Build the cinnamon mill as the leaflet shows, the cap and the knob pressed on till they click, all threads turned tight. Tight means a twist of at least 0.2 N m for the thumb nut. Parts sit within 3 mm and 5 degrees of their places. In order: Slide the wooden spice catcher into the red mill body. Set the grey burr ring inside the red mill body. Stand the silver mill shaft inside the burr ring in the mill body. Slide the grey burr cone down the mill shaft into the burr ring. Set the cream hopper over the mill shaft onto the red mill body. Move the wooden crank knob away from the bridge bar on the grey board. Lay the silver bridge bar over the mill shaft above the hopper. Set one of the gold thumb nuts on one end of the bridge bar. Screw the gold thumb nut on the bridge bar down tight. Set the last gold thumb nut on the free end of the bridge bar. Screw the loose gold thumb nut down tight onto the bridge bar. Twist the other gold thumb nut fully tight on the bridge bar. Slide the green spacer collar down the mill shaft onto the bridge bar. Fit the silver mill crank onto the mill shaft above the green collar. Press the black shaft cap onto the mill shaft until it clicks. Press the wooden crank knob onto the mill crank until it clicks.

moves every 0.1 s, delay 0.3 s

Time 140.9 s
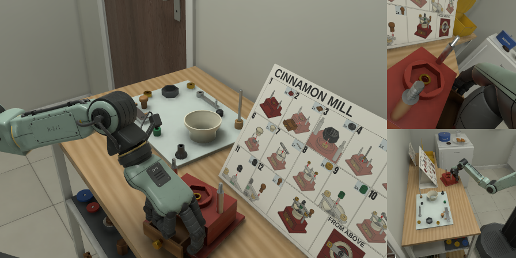C534 R487660397499600499577500436100t520496648i531615650m509616650r486551574e383625439

R500495499
R499487498501500499500
R500483491
R501487480
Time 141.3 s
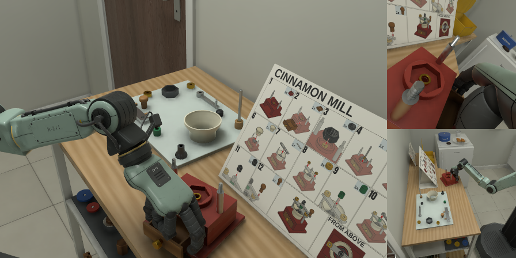C534 R487659397499600499577500436100t519496649i531615650m509616650r487548580e383625439

R501493471
R502497467
R502501466
R501504468500500499500
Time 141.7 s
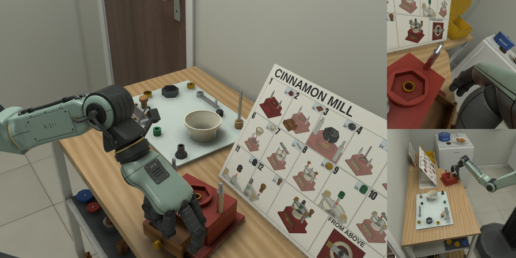C534 R488654391499600500577500436100t519496649i531615650m509616650r487548580e385623436

R501510477
R503517491
R505518504
R509510512
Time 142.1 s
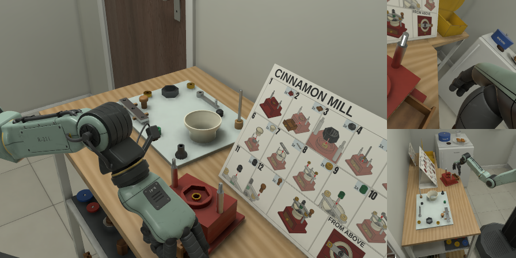C534 R489655376500600500577500436100t519496649i531616650m508616650r487548580e387619428

R512503515
R513500516
R512500514500500500500
R511500513
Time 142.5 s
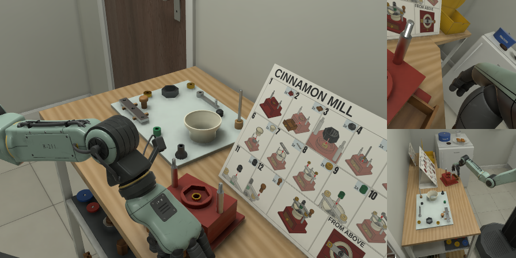C534 R492660378500600500577500436100t519496648i531616650m508616650r487548580e388618429

R509499511
R507499509
R504500506
hold
